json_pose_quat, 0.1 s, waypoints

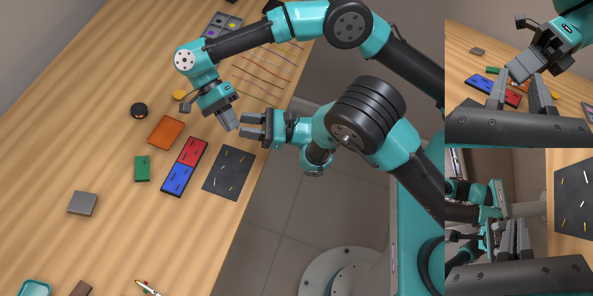R 640 -51 172, -66 54 -52, 61 -2 -79, 2. L 606 -59 173, 98 17 8, 15 -98 15, 32. Camera 565 677 1079, 7 -58 -81, -97 -21 6
{"right": {"position": [0.640, -0.051, 0.172], "rotation": [0.475, -0.703, -0.515, 0.123], "gripper": 0.002}, "left": {"position": [0.606, -0.059, 0.173], "rotation": [0.008, -0.670, -0.107, -0.734], "gripper": 0.032}}

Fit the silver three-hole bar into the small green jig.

{"right": {"rotation": [0.476, -0.702, -0.516, 0.120], "gripper": 0.004}, "left": {"position": [0.612, -0.058, 0.177], "rotation": [0.009, -0.674, -0.106, -0.731]}}
